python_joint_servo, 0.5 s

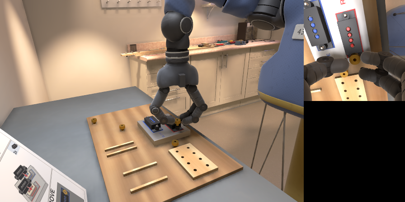R joints 119 32 -117 137 -65 9 23, 523 -112 58, 0 0 -100, -98 21 0, 16, tips 0 -20 158, 15 19 160, -15 18 160. Torso joints 609. Camera 749 333 319, -30 -89 -36, -94 34 -6
arm.servo_j([2.072, 0.557, -2.040, 2.384, -1.143, 0.150, 0.403])
arm.gripper.move(0.016)
arm.move_thumb(0.000, -0.020, 0.158)
arm.move_index(0.015, 0.019, 0.160)
arm.move_middle(-0.015, 0.018, 0.160)
torso.move(0.609)

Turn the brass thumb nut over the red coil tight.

arm.servo_j([2.087, 0.553, -2.054, 2.396, -1.129, 0.153, -0.525])
arm.move_middle(-0.015, 0.019, 0.160)
torso.move(0.608)
